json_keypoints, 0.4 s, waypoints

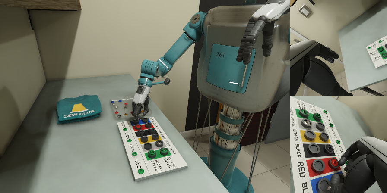R 518 -113 41, 2 6 -100, 90 43 4, 12, tips 17 27 106, 18 66 108, 6 43 74. L 398 222 349, 0 0 -100, -100 0 0, 96, tips 15 12 123, 21 -106 124, 4 -106 125. Base. Camera 866 431 429, -51 -76 -41, -83 56 0
{"right": {"points": [515.5, -120.6, 160.4, 503.2, -120.1, 40.0, 532.4, -106.1, 41.4], "thumb": [17.4, 27.4, 106.1], "index": [17.5, 66.4, 108.1], "middle": [5.8, 43.2, 74.1]}, "left": {"points": [398.1, 221.7, 469.5, 340.1, 221.5, 349.5, 456.1, 221.5, 349.4], "thumb": [15.2, 12.0, 123.1], "index": [21.2, -105.7, 124.2], "middle": [4.1, -106.2, 125.3]}, "base": [0.0, 0.0, 0.000]}

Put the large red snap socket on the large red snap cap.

{"right": {"points": [502.1, -246.1, 149.7, 485.7, -240.6, 29.8, 514.5, -225.2, 31.0], "thumb": [16.6, 27.5, 106.6], "index": [17.5, 66.3, 108.1], "middle": [5.8, 43.3, 74.2]}, "left": {"points": [398.0, 221.6, 469.5, 340.0, 221.6, 349.5, 456.0, 221.6, 349.5]}, "base": [-0.1, 0.0, 0.000]}
